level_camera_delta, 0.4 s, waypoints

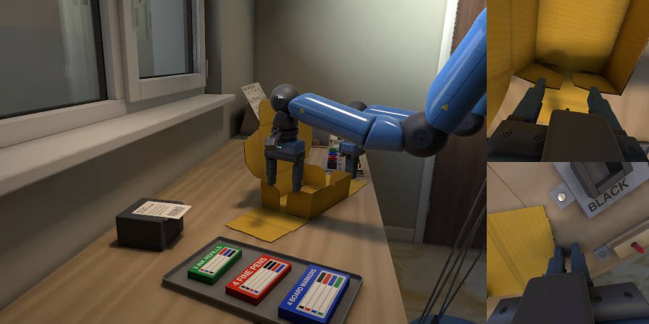R 381 402 1265, 0 100 0, 65 1 76, 13. L 110 325 945, 3 100 5, 78 1 -63, 68. Base. Camera 414, 0 27 96, 100 -1 0

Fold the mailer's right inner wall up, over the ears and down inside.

R494485495472500526502 L501513500499500498502 B500500500
